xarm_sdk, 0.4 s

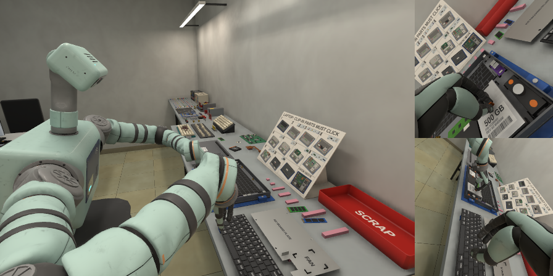R 450 -250 163, 0 1 -100, 57 82 0, 20, tips 13 23 104, 17 56 105, 3 55 105. L 552 89 42, 4 0 -100, -100 1 -4, 0, tips 12 -35 104, 18 -44 105, 2 -44 104. Base. Camera 302 -684 534, 24 92 -32, 96 -27 -3
right.set_servo_cartesian([450.3, -249.6, 163.0, 179.8, -0.3, 145.0])
right.set_gripper_position(208)
right.move_thumb(12.8, 23.2, 104.1)
right.move_index(17.3, 55.6, 105.1)
right.move_middle(2.9, 55.4, 105.1)
left.set_servo_cartesian([552.2, 89.4, 41.9, -177.8, 0.1, -90.5])
left.set_gripper_position(0)
left.move_thumb(12.0, -35.3, 103.6)
left.move_index(17.6, -43.8, 104.6)
left.move_middle(2.3, -44.3, 104.3)
base.move(0.0, 0.0, 0.0)

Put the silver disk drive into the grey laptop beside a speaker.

right.set_servo_cartesian([450.0, -249.5, 163.1, 179.8, -0.2, 145.0])
right.set_gripper_position(205)
right.move_thumb(12.9, 23.1, 104.1)
right.move_index(17.3, 55.7, 105.1)
right.move_middle(2.9, 55.3, 105.1)
left.set_servo_cartesian([551.6, 89.3, 32.3, -177.8, 0.1, -91.5])
left.move_thumb(15.4, -60.0, 90.7)
left.move_index(16.2, -27.5, 95.9)
left.move_middle(3.6, -36.5, 100.1)
